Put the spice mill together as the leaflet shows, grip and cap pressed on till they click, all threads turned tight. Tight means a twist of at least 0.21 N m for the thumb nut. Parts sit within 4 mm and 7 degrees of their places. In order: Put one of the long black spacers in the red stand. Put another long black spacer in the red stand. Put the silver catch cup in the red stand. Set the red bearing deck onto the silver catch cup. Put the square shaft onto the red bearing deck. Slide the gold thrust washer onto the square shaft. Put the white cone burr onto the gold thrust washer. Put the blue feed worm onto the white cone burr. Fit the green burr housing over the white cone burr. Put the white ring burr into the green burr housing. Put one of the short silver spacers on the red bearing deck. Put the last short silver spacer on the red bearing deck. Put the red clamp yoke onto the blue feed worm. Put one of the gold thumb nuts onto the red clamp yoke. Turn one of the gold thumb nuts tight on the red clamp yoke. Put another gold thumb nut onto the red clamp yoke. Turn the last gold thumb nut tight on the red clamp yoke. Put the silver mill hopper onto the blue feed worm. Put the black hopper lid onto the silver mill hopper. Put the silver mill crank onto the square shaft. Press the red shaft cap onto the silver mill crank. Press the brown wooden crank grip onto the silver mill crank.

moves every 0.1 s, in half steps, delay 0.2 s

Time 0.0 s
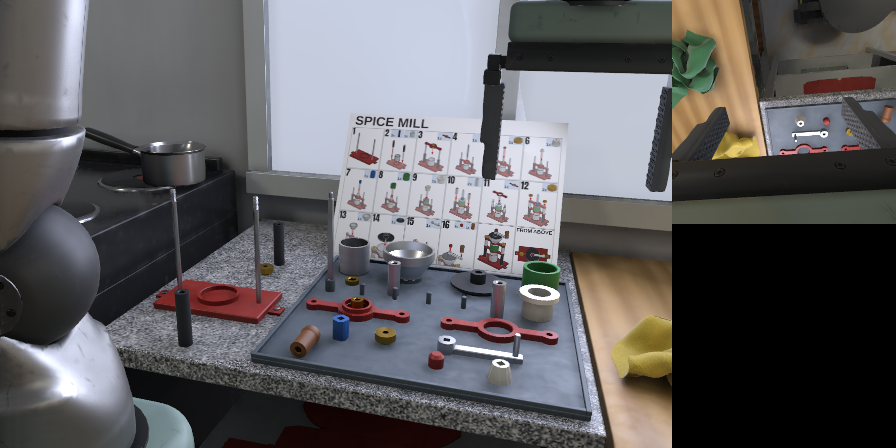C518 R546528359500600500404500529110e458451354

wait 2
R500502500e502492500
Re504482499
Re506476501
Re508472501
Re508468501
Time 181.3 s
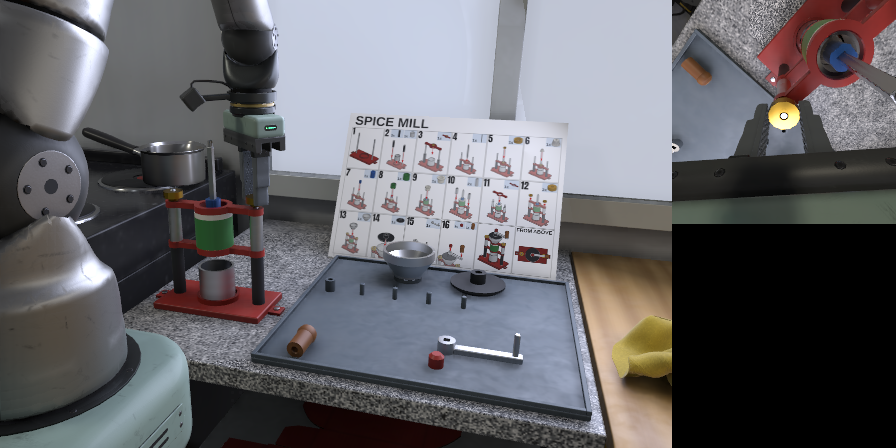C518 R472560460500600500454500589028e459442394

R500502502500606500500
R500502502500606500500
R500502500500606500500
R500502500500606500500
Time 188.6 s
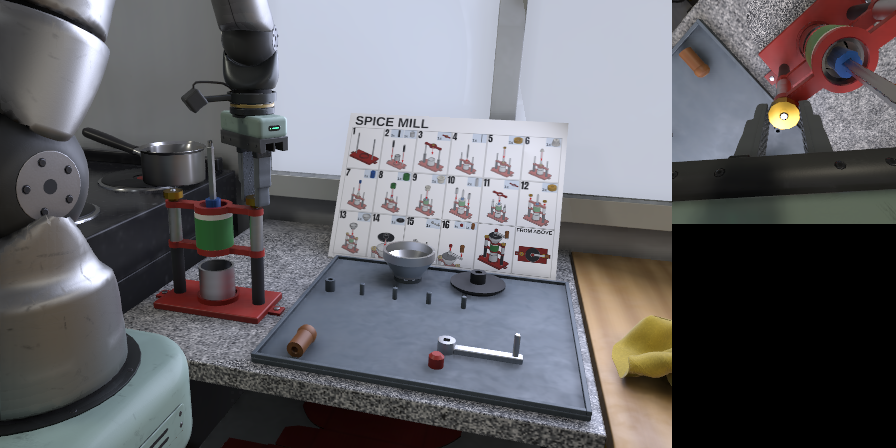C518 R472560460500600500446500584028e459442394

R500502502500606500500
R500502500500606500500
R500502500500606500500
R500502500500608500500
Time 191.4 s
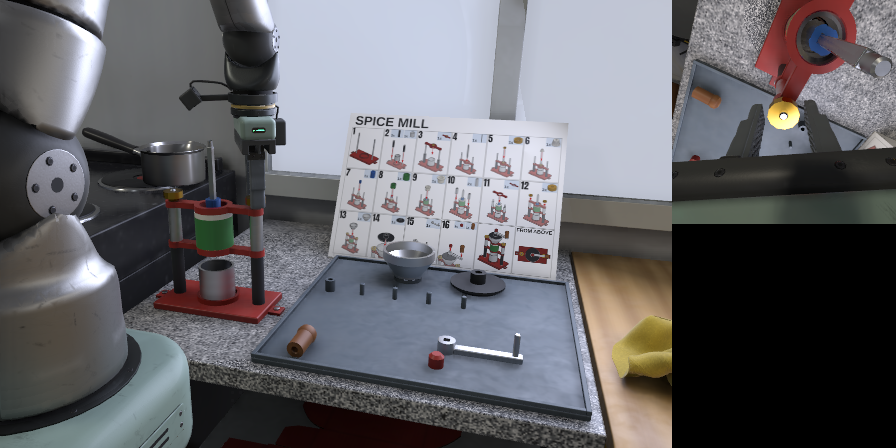C518 R472561460500600500465500594038e457442394

R500500500500394500500
R498500500500394500500
R500500500500394500500
R500500500502394500500
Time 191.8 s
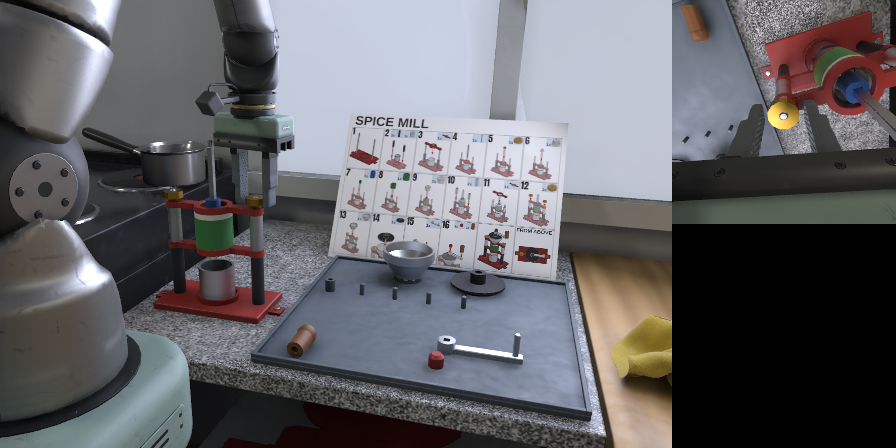C518 R472561460500600500408500538038e463443393

R500500500502394500500
R500500500500394500500e533508493
R500500500500394500500
R502500500500394500500
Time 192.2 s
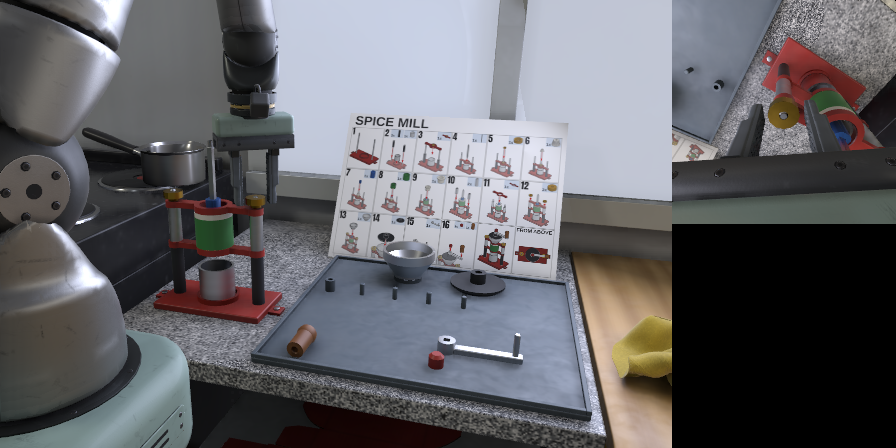C518 R472561460500600500409500458038e468443391

R500500500500394500500
R500500502502394500500
R500500500502394500500
R498500498500394500500e541516491
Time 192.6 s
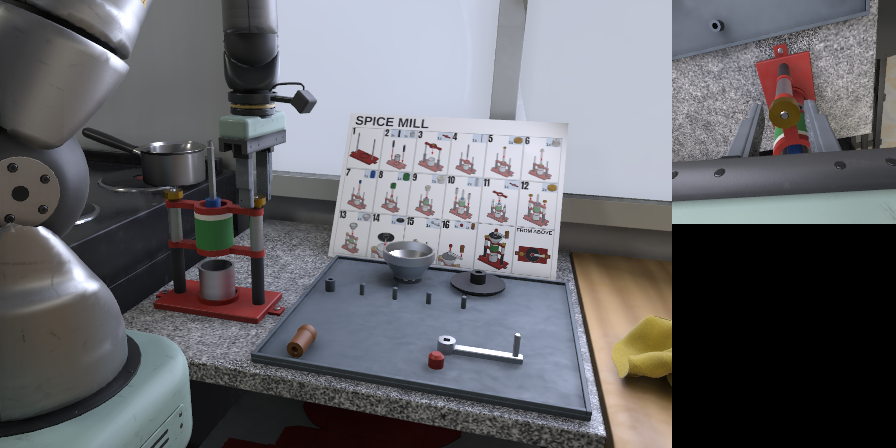C518 R472561460500600500469500405038e476446390

R500500500500394500500
R502500502500394500500
R500500500502394500500
R500500500502412500500
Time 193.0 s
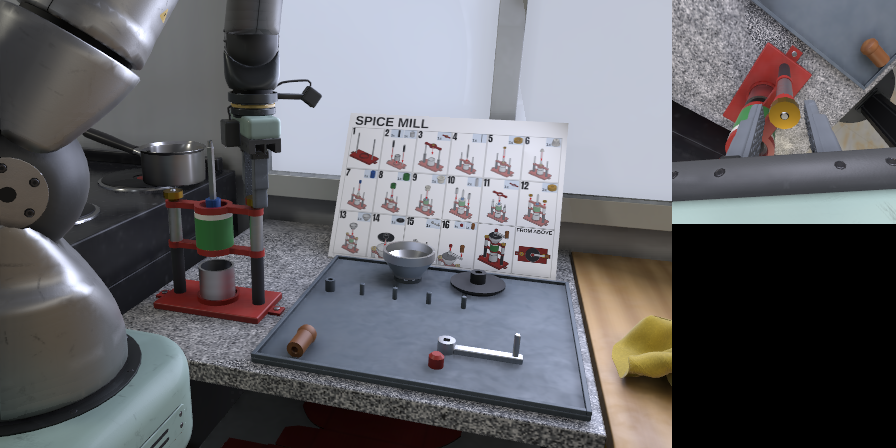C518 R472561460500600500549500413038e484449388

R500500500500454500500
hold
hold
hold
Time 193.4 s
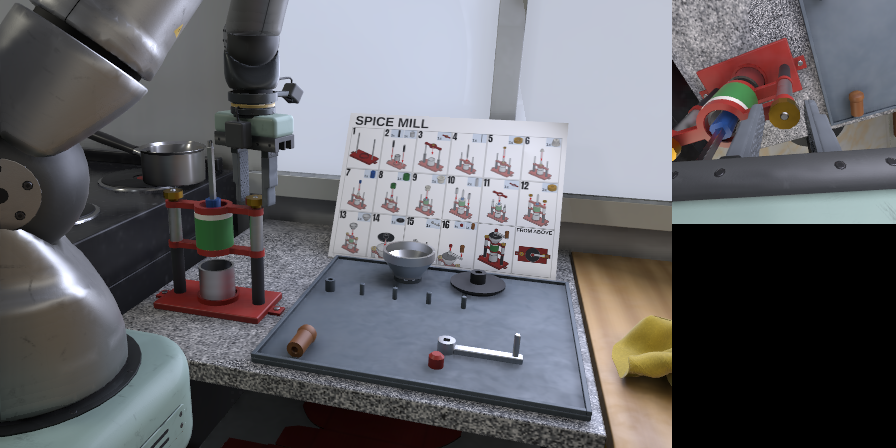C518 R472561460500600500586500449038e491453387

R500500500500500500462
hold
hold
hold
R498500500500518500500
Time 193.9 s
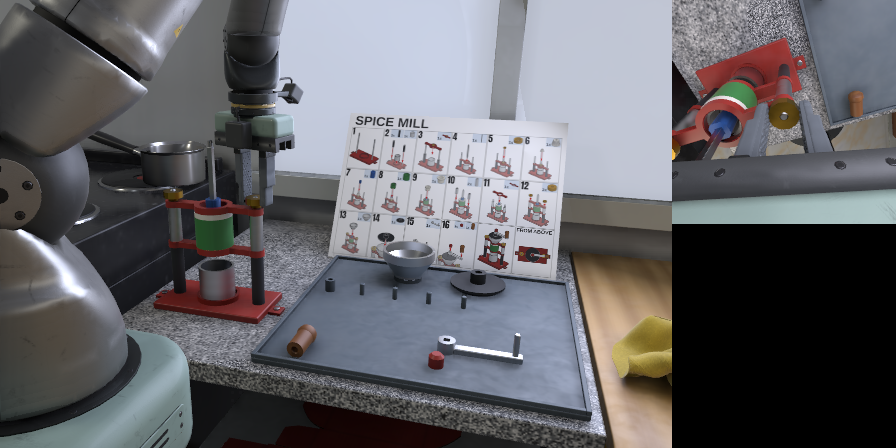C518 R472561460500600500586500448028e491453387

R498500500500560500500
R498502500500592500500e468482505
R498502500500604500500
R498502500500608500500
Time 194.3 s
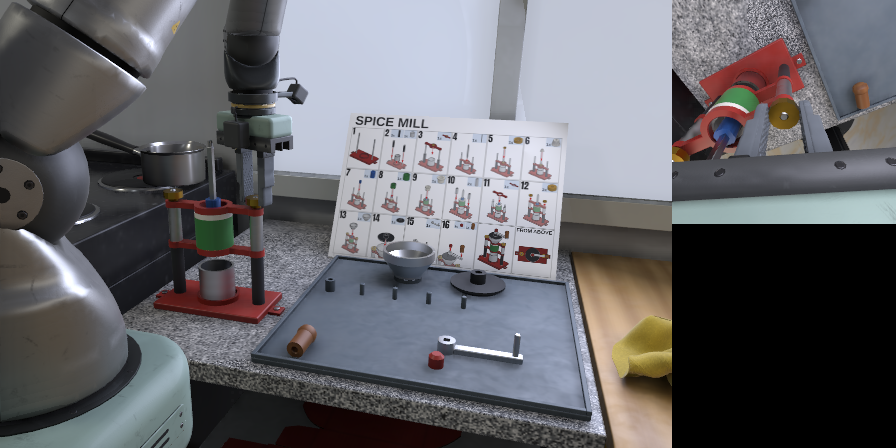C518 R472561460500600500573500432028e488451387

R498502500500608500500
R498502500500606500500
R498502500500606502500
R498502502500606502500
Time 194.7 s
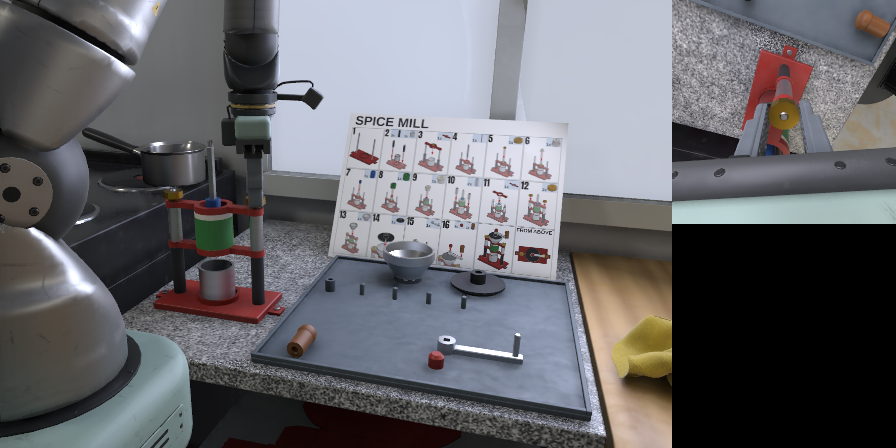C518 R472561460500600500490500401028e478446389

R498502502498606500500
R498502502498608500500
R498502502500608500500
R498502502500606500500e479496507
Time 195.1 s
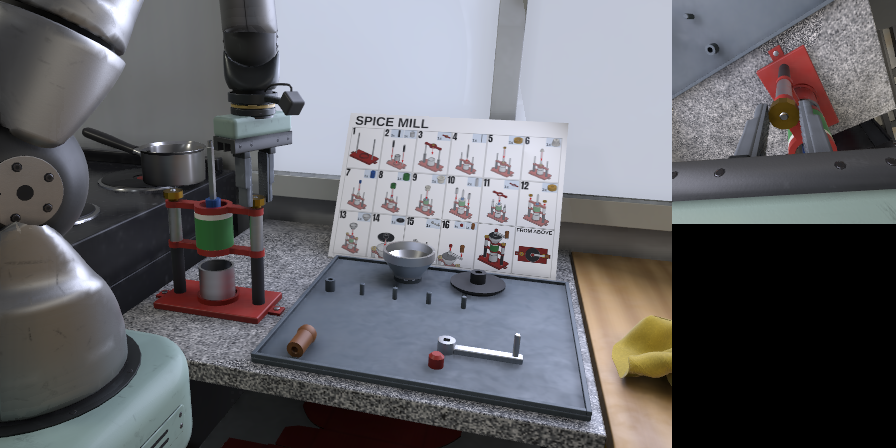C518 R472561460500600500427500431028e472444390

R498502502500606500500
R498502502500606502500
R498502502500606500500
R500502502500606500500
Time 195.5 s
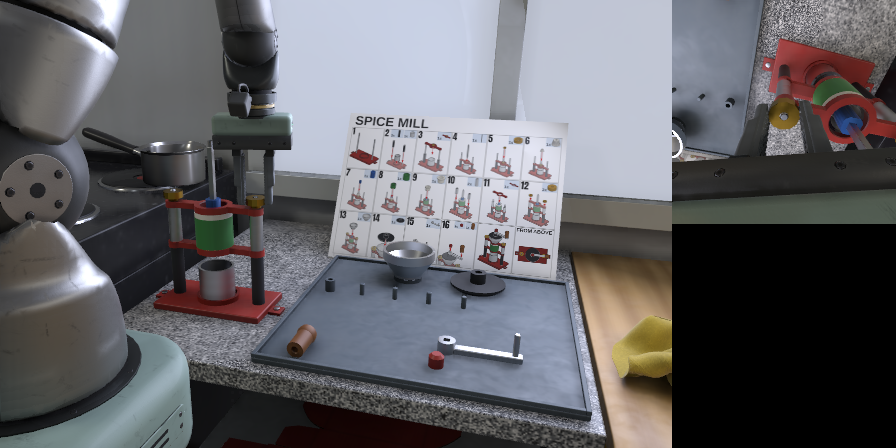C518 R472561460500600500400500507028e466443392

R500502502500606500500
R500502502500606500500
R500502502500606500500
R500502502500608500500
